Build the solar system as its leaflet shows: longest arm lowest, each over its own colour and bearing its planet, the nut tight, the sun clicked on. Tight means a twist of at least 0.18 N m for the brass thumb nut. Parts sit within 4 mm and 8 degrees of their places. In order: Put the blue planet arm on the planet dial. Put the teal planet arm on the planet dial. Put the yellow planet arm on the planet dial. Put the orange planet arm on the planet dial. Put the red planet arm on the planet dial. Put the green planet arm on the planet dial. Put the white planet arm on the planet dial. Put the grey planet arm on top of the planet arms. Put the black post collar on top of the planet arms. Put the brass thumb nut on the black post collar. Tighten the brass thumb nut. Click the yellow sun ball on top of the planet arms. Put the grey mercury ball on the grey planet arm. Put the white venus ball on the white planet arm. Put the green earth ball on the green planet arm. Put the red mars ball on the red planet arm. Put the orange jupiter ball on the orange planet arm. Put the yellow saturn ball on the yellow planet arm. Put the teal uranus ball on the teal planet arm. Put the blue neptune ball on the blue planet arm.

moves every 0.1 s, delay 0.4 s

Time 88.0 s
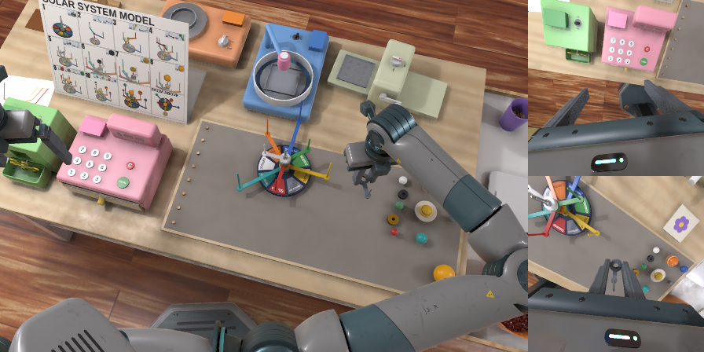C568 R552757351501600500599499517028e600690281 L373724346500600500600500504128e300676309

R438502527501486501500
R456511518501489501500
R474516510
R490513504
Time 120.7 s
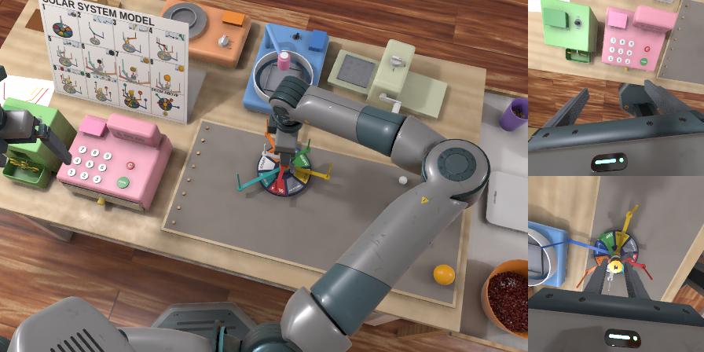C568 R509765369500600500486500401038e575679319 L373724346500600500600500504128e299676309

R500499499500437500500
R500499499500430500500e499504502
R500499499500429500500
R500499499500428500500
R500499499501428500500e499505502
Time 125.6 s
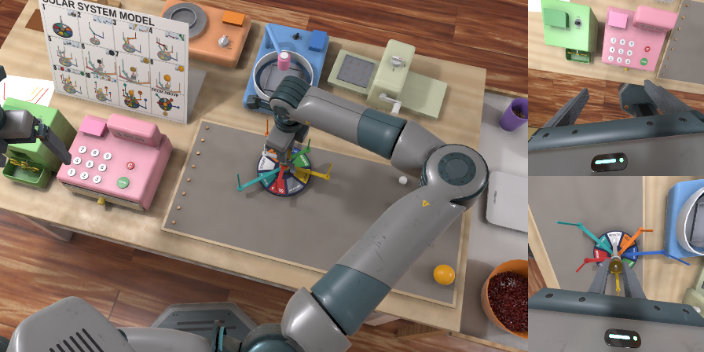C568 R508766370499600500558500582029e576683319 L373724346500600500600500504128e299676309

R501499498499572500500
R501499498499573500500
R501499498499573500500e497496502
R501499498500573500500
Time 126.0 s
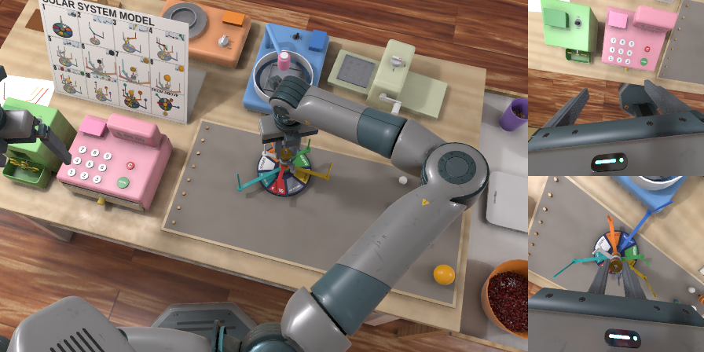C568 R508766370500600500599500510029e576682319 L373724346500600500600500504128e299676309

R500499498500573500500
R500499498500572500500e497495502
R500499498500568500500
R500499498500548500500
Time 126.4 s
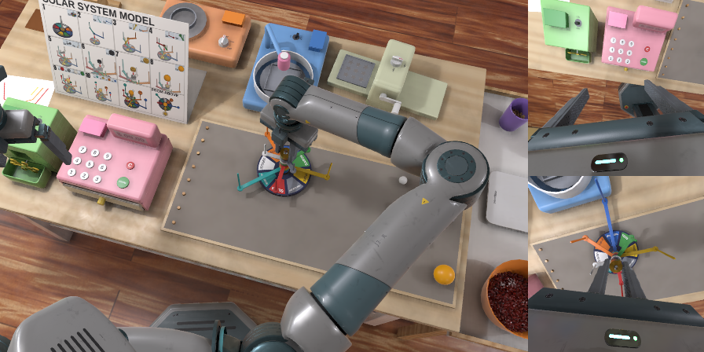C568 R508766370500600500573500432029e575681319 L373724346500600500600500504128e299676309

hold
R500499499500508500500
hold
hold
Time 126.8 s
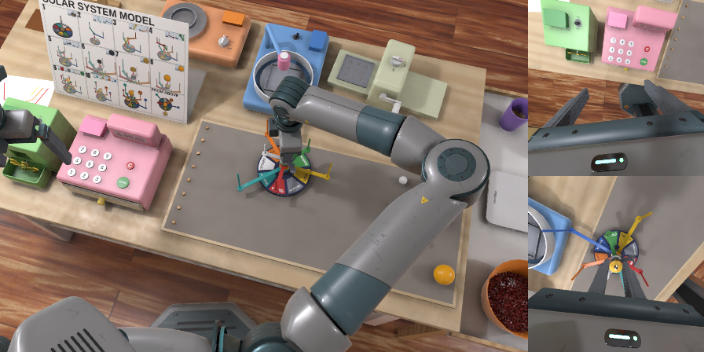C568 R509766370500600500499500400029e575679319 L373724346500600500600500504128e299676309

R500499499500500500510
R500499499500500500509
hold
hold
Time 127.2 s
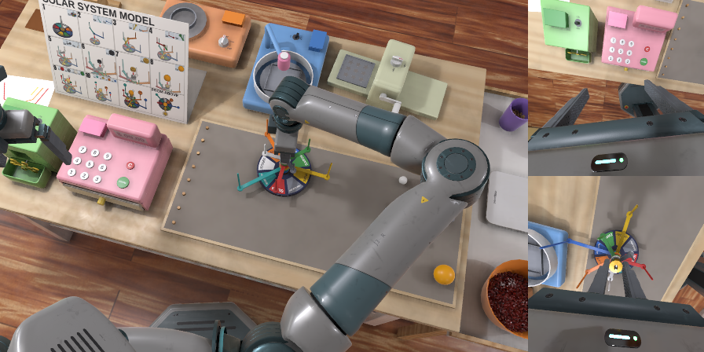C568 R509766370500600500485500401029e575679319 L373724346500600500600500504128e299676309

R500499499500496500500
R500499499500476500500
R500499499500454500500e500503501
R500499499500437500500
R500499499500430500500
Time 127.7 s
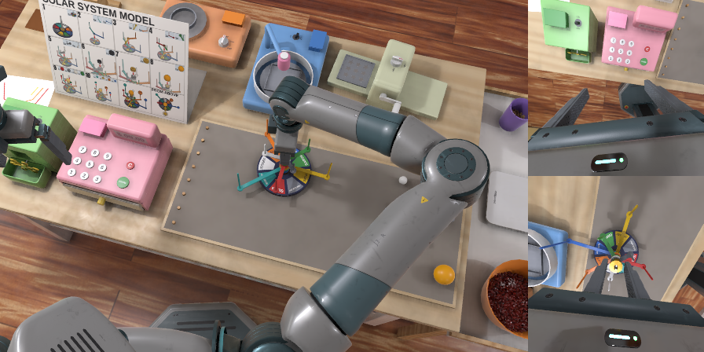C568 R509766370500600500485500401038e575679319 L373724346500600500600500504128e299676309

R500499499500428500500e500504501
R500500499500428500500
R500499499501429500500
R500499499501429500500e500504501
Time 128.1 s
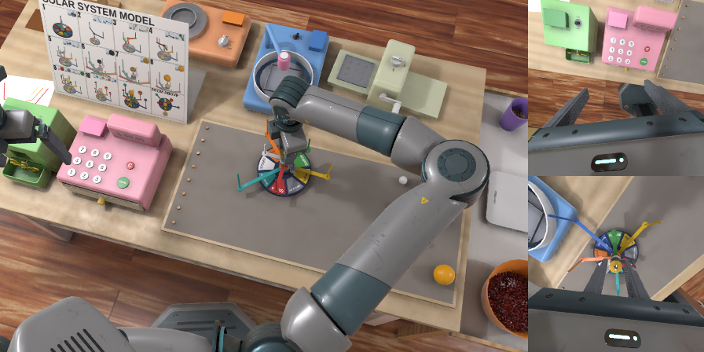C568 R509766370500600500537500407038e575679319 L373724346500600500600500504128e299676309

R500499499501428500500
R500499499500428500500
R499499499500428500500e499504502
R500499499500428500500
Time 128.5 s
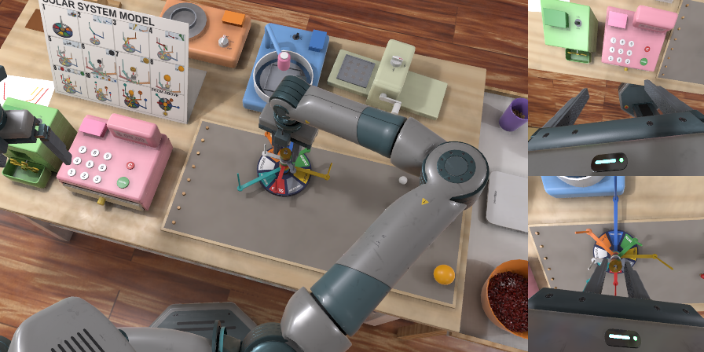C568 R509766369500600500594500467038e575681319 L373724346500600500600500504128e299676309

R500499499500428500500
R500499499500429500500e499503502
R500499499501429500500
R499499499501429500500
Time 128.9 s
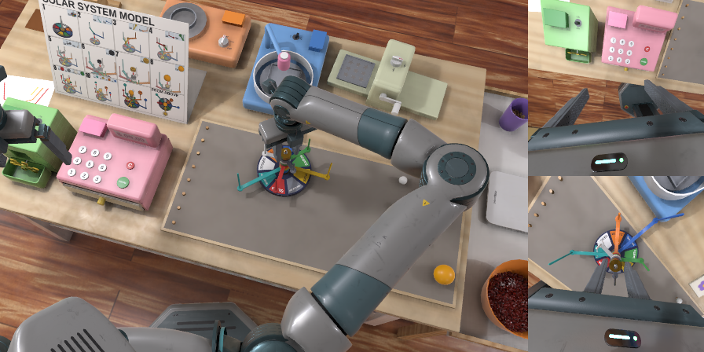C568 R509766369500600500587500549038e576683319 L373724346500600500600500504128e299676309

R500499499501428500500e498502502
R500500499500428500500
R500499499500428500500
R500499499500428499500
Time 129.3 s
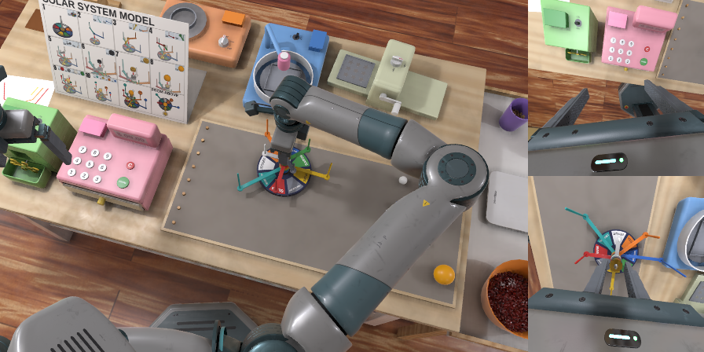C568 R509766370500600500521500598038e576683319 L373724346500600500600500504128e299676309

R500499499500428499500e498504503
R500499499500428499500
R500499499500429500500e498500502
R500499499500433500500
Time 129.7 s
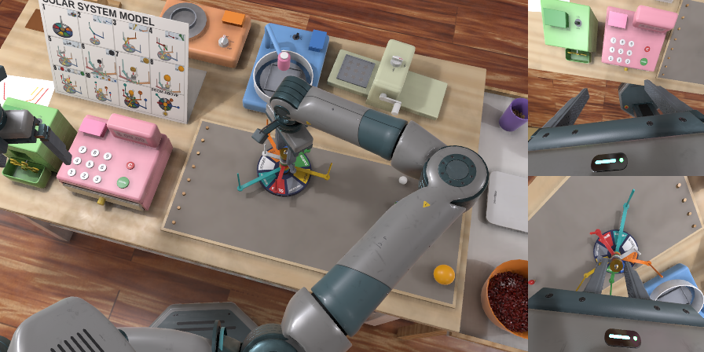C568 R508766369500600500440500580038e576685319 L373724346500600500600500504128e299676309

R500499499500452500500
hold
R500499499500492500500
hold
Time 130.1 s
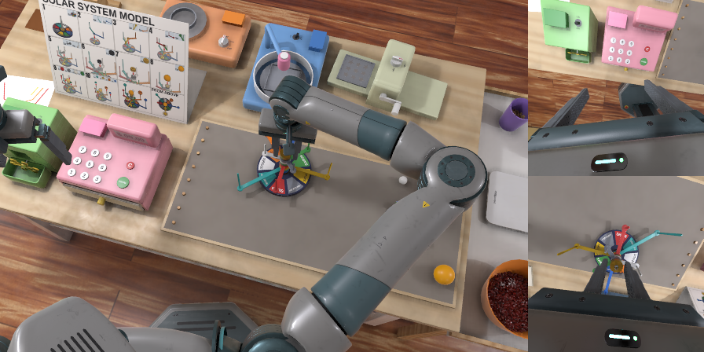C568 R509766369500600500400500508038e576686319 L373724346500600500600500504128e299676309

hold
R500499499501500500462
hold
hold
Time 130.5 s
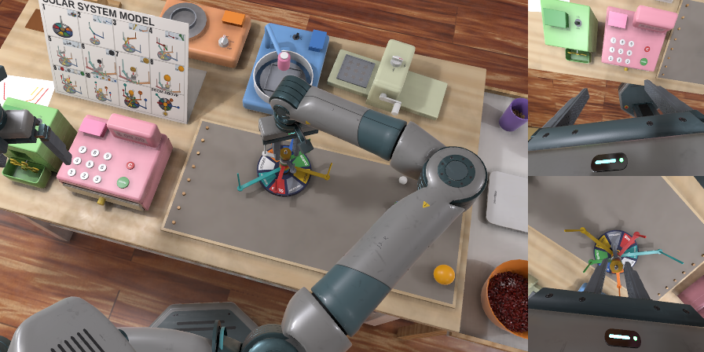C568 R509766369500600500403500476038e576686319 L373724346500600500600500504128e299676309

hold
R501500499500504500500
R501500499500524500500
R501500499500547500500
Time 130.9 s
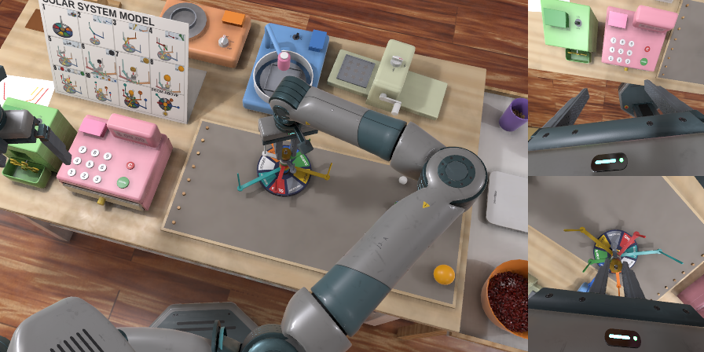C568 R508766369500600500403500476027e576686319 L373724346500600500600500504128e299676309

R501500499500564500500e499497501
R501500499500570500500
R501500499500572500500
R501500499500572500500e499498501
R501500499500573501500
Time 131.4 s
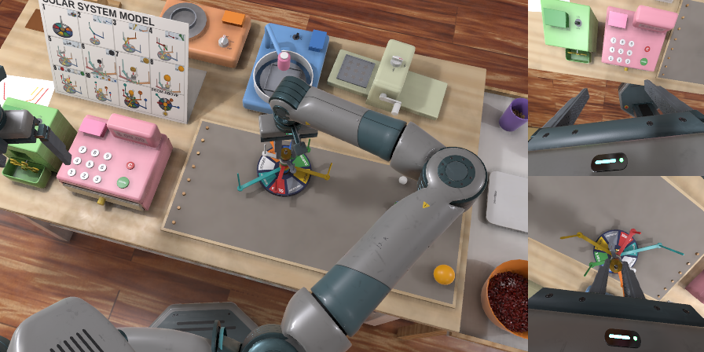C568 R508766369500600500400500498027e576686319 L373724346500600500600500504128e299676309

R501500499500573501500e498496501
R501500499500573501500
R501500499500572500500
R501500499500572500500e499498501
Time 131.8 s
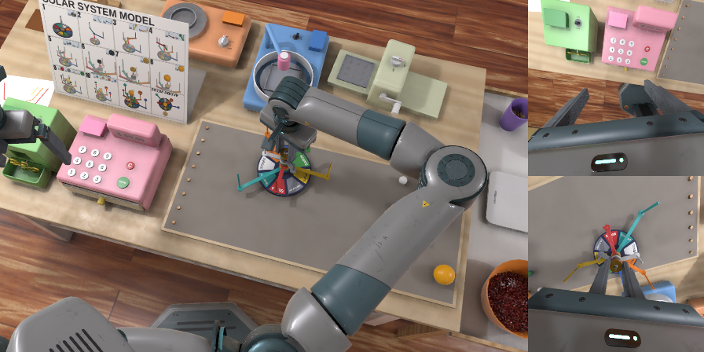C568 R508766369500600500431500572027e576685319 L373724346500600500600500504128e299676309

R501500499500572500500
R501500499500573500500e498495501
R501500498500573501500
R501500498500573501500
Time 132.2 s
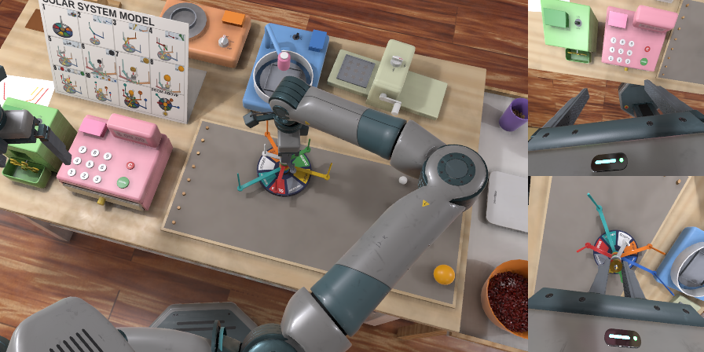C568 R508766370500600500509500600027e576684319 L373724346500600500600500504128e299676309

R501500498500573501500e498496501
R501500498499572501500
R501500498499572501500
R501500498499572501500e498496501
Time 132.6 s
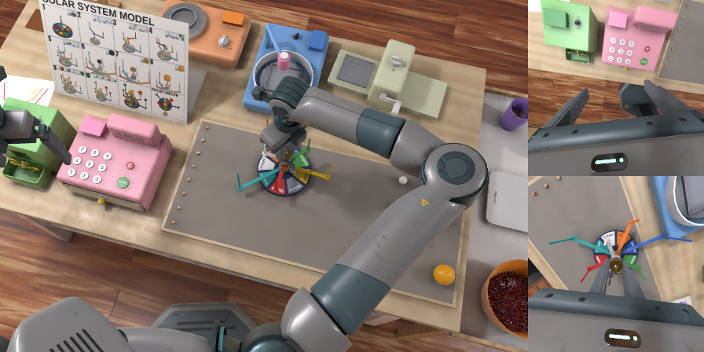C568 R508766370500600500581499559027e576683319 L373724346500600500600500504128e299676309

R501500498500573500500
R501500498500573500500
R501500498500573500500
R501500498500572500500e497496502
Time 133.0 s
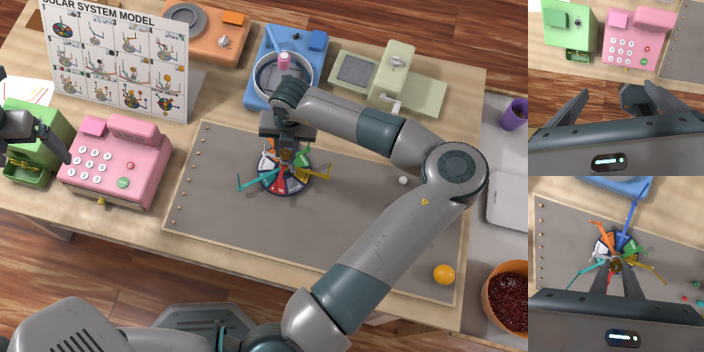C568 R508766370500600500598500478027e575681319 L373724346500600500600500504128e299676309

R500500499500568500500
R500500499500549500500
hold
hold
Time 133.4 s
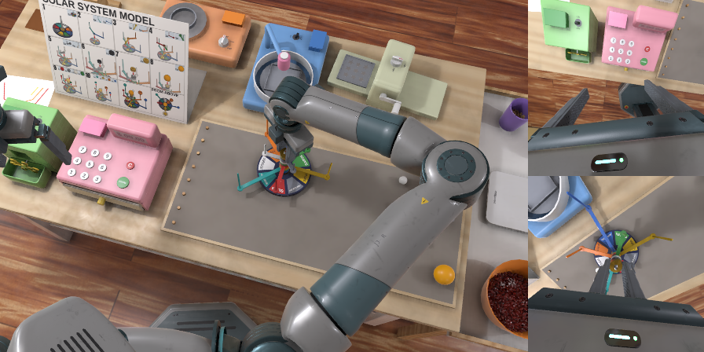C568 R508766370500600500557500418027e575680319 L373724346500600500600500504128e299676309

hold
hold
R501500499500500501511
hold
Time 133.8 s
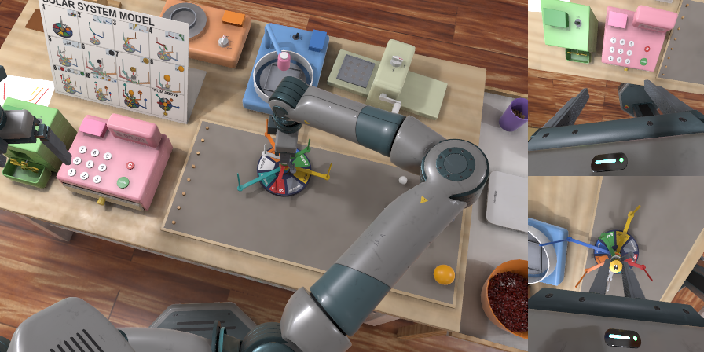C568 R508766370500600500487500401027e575679319 L373724346500600500600500504128e299676309

hold
R499498499500500500500
R499498499500496500500
R499499499500477499500
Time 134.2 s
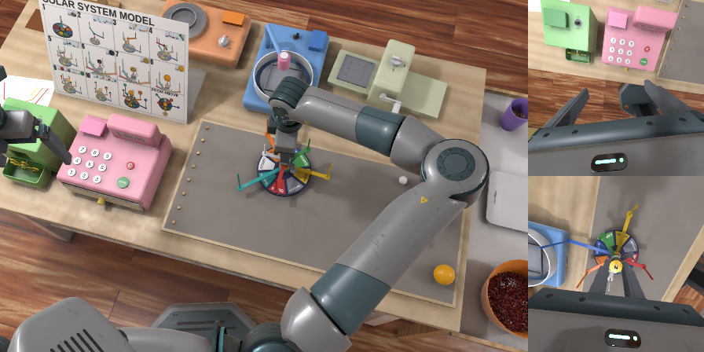C568 R508766370500600500486500401039e575679319 L373724346500600500600500504128e299676309

R500499499500454500500e498500502
R500499499500437500500
R500499499500430500500
R500499499501428500500
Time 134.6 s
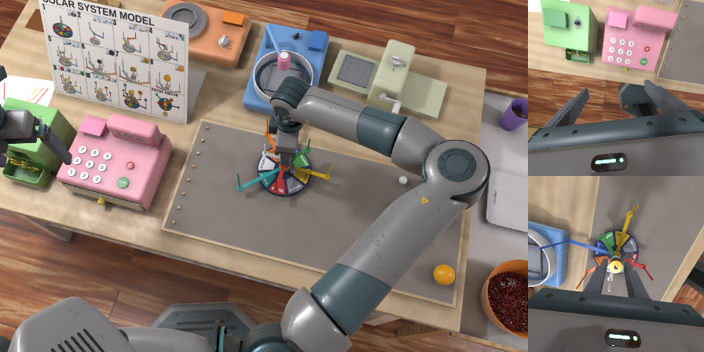C568 R509766370500600500486500401038e575679319 L373724346500600500600500504128e299676309

R500499499501428500500e500504501
R500499499501428500500
R500499499501428500500
R500499499500428500500
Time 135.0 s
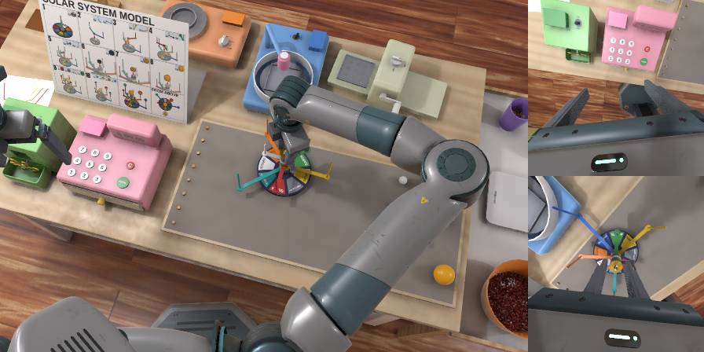C568 R508766370500600500547500412038e575680319 L373724346500600500600500504128e299676309

R500500499500429500500e499504502
R500499499500429500500
R500499499501428500500
R500499499501428500500e500504501
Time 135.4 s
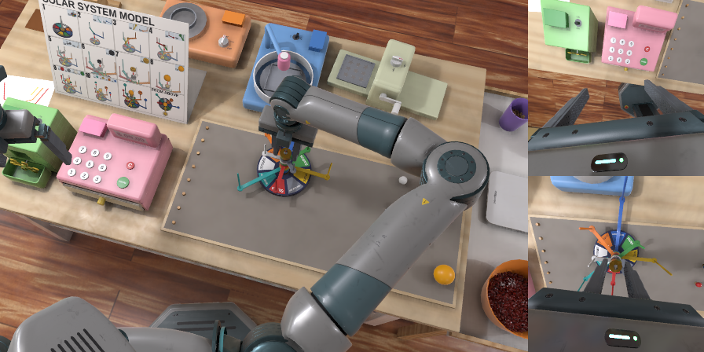C568 R508766370500600500597500477038e575681319 L373724346500600500600500504128e299676309

R500499499501428500500
R500499499500429500500
R500499499500429500500e500503501
R500499499500428500500
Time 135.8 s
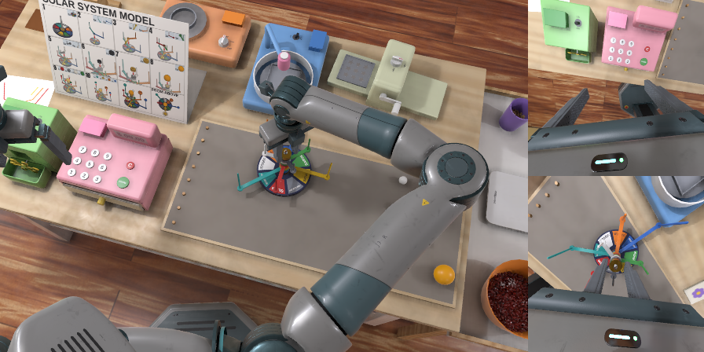C568 R508766370500600500581500558038e576683319 L373724346500600500600500504128e299676309

R500499499501428500500
R500499499501428500500e498503502
R500499499501429499500
R500499499500429499500
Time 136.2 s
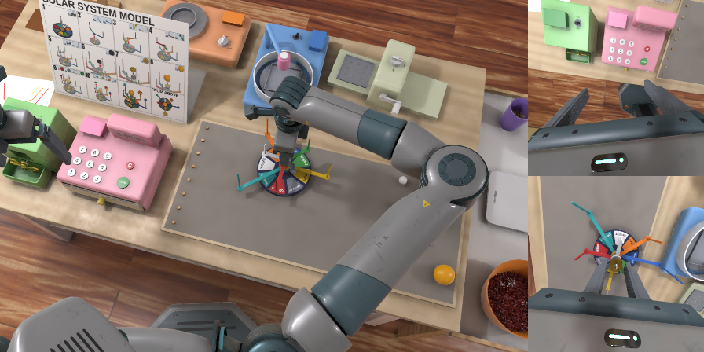C568 R509766370500600500510500599038e576684319 L373724346500600500600500504128e299676309

R499499499500428499500e498502503
R500499499500428500500
R500499499500432500500
R500500499500452500500
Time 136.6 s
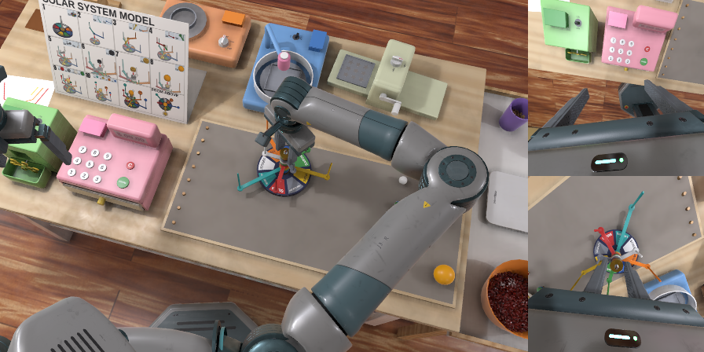C568 R509766370500600500432500573038e576685319 L373724346500600500600500504128e299676309

hold
R500499499
hold
hold
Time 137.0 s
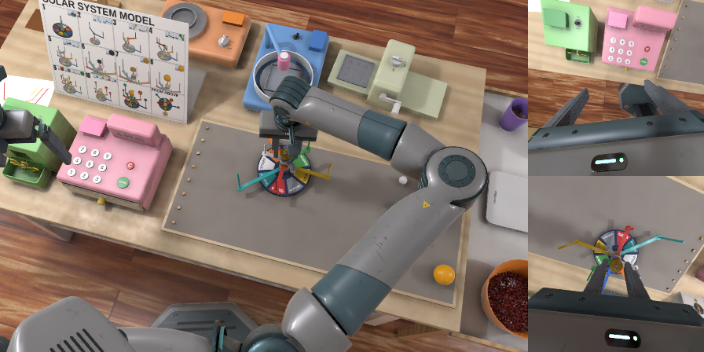C568 R509766369500600500400500498038e576686319 L373724346500600500600500504128e299676309

R500499499500500500462
hold
hold
hold
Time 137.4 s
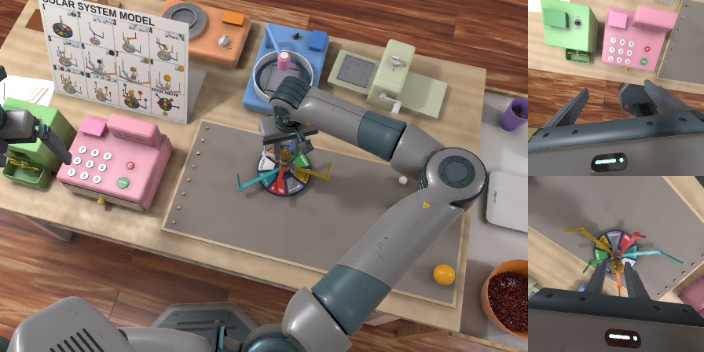C568 R509766369500600500403500476038e577687319 L373724346500600500600500504128e299676309

R501499500501504500500
R501499500500523500500e497495502
R501499500500545500500
R501499500500561500500
R501499500500568500500
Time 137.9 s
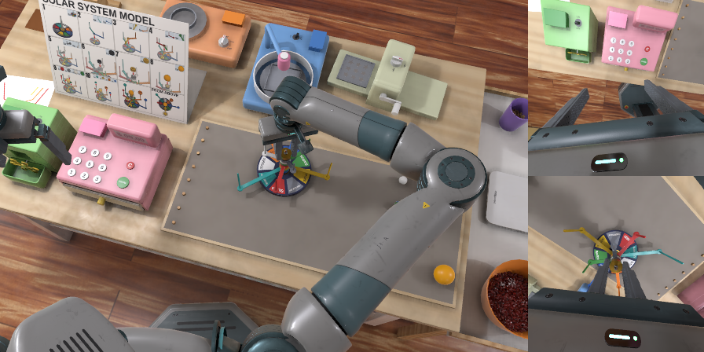C568 R508766369500600500403500476029e576687319 L373724346500600500600500504128e299676309

R501499500500570500500e499498501
R501499500500570500500
R501499500500570500500
R501499499500570500500e498496501
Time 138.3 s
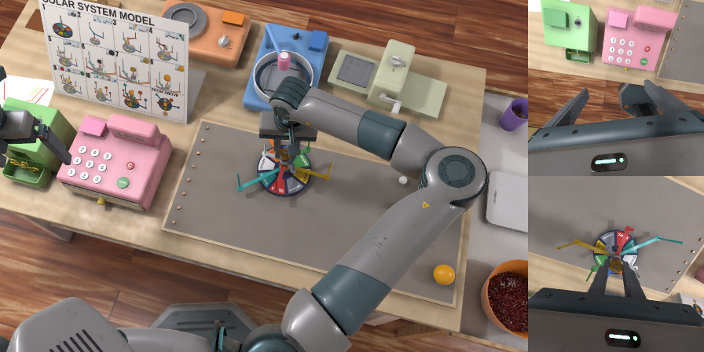C568 R508766369500600500401500516029e576686319 L373724346500600500600500504128e299676309

R502499499500571500500
R502499499500571500500
R502499499499570500500e497496502
R502499499499570500500
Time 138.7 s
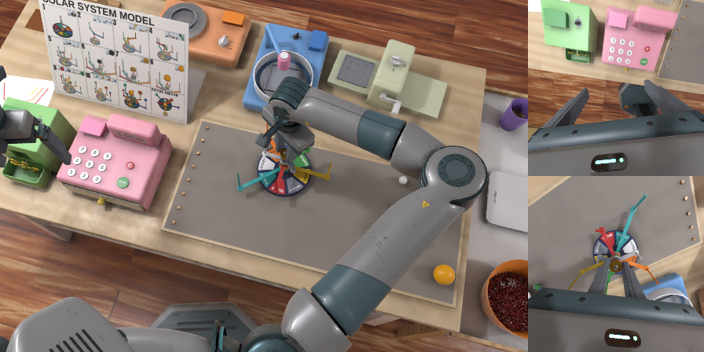C568 R508766369500600500444500583029e576685319 L373724346500600500600500504128e299676309

R502499499499570500500
R502499498499570500500
R501499498499570500500e497495502
R501499498499568500500
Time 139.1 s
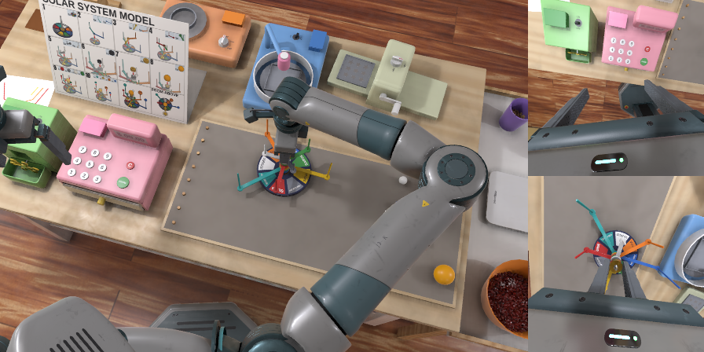C568 R508766370500600500523500597029e576684319 L373724346500600500600500504128e299676309

R501499498499557500500
R501499498499543500500
R501499498499533500500
R501499498500529500500
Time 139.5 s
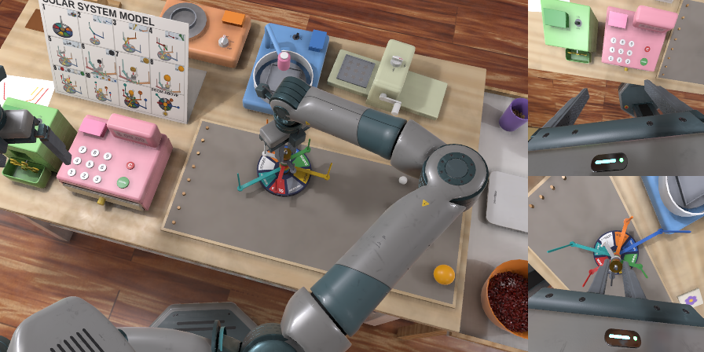C568 R508766370500600500587500549029e576683319 L373724346500600500600500504128e299676309

R501499498500528500500
R501499498500527500500
R501499498500527500500e497496502
R501499498499527500500
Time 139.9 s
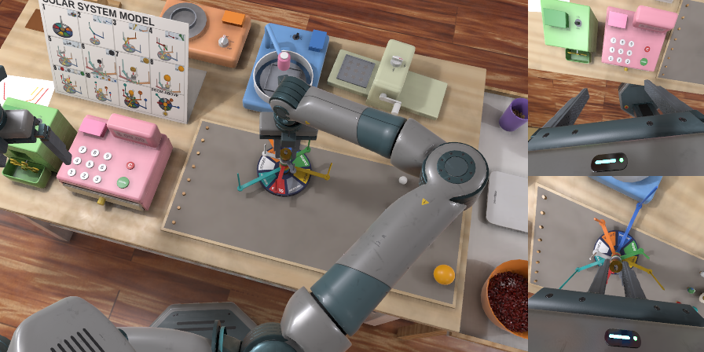C568 R508766370500600500600500494029e576682319 L373724346500600500600500504128e299676309

R501499498499528500500
R500499498500527500500
R501499498500519500500
R501499499500510500500
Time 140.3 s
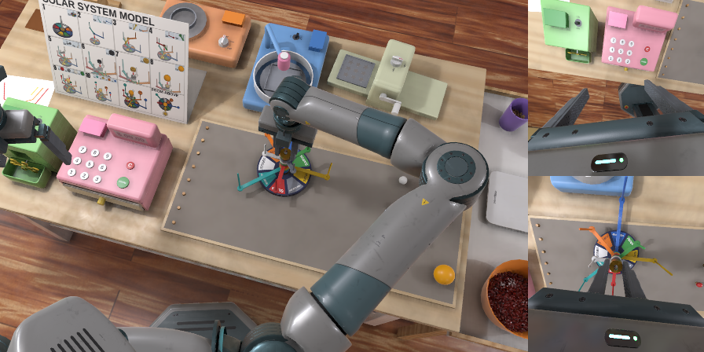C568 R508766370500600500593500463029e576682319 L373724346500600500600500504128e299676309

R501499499
hold
hold
R501499499500517499500
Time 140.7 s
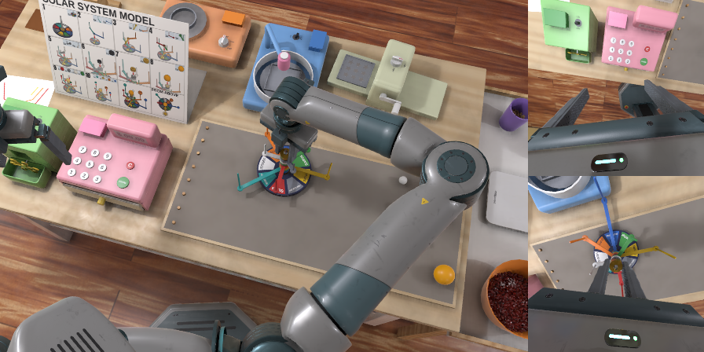C568 R508766370500600500578500437029e575681319 L373724346500600500600500504128e299676309

R501499499500531499500
R501499498500530500500
R500499498500517500500
hold
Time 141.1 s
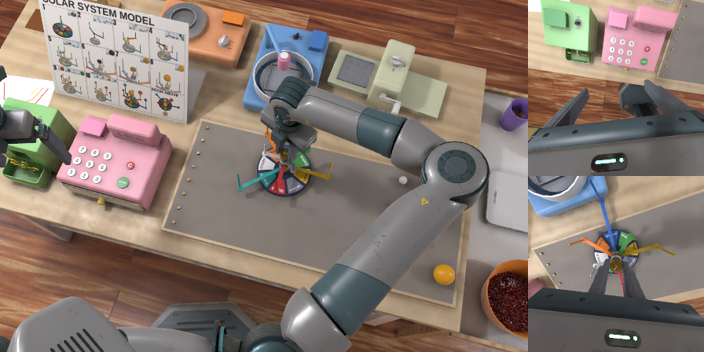C568 R508766370499600500576500435028e575681319 L373724346500600500600500504128e299676309

hold
hold
R500499498500501500511
hold
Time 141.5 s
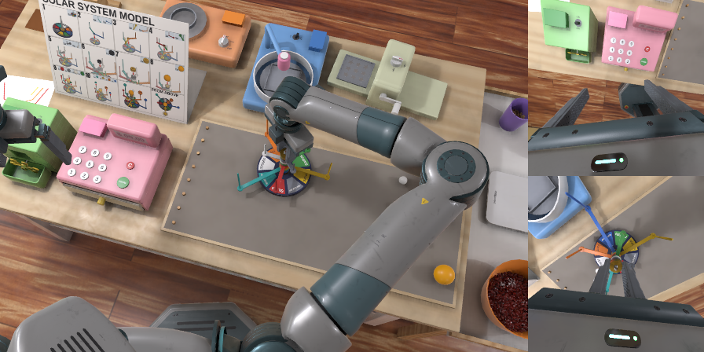C568 R508766370500600500555500416027e575681319 L373724346500600500600500504128e299676309

R500499499
hold
hold
hold
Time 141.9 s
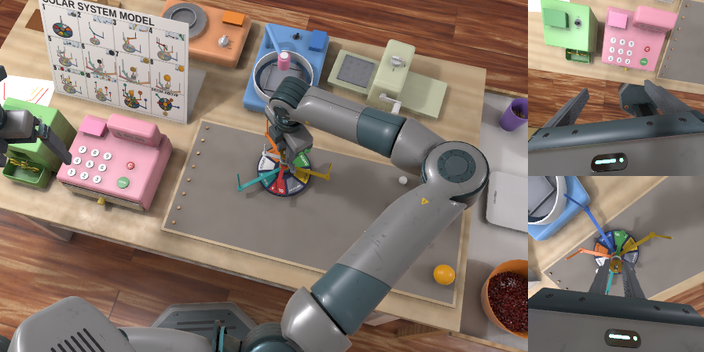C568 R509766370500600500554500416039e575681319 L373724346500600500600500504128e299676309

R500485499e498491500
R501472498500499500500
R504465496500495500500
R511471490500489500500
R528481478500475500500
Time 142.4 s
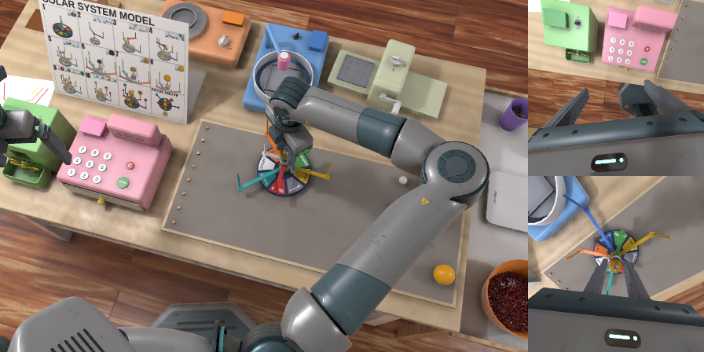C568 R509766370500600500553500415038e575681319 L373724346500600500600500504128e299676309

R547491465500461500500
R562500454500452500500
R568505448500451500527e547522430
R570508447500454499500
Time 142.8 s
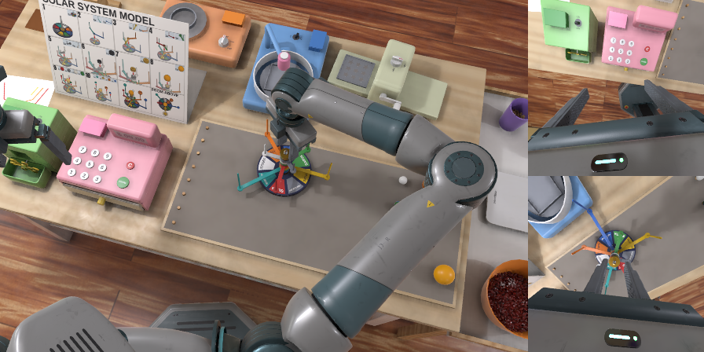C568 R510757369500600500557500418038e577677317 L373724346500600500600500504128e299676309

R569510447500458499500
R569511447500460499500
R569512447499462499500
R570513447499462499500
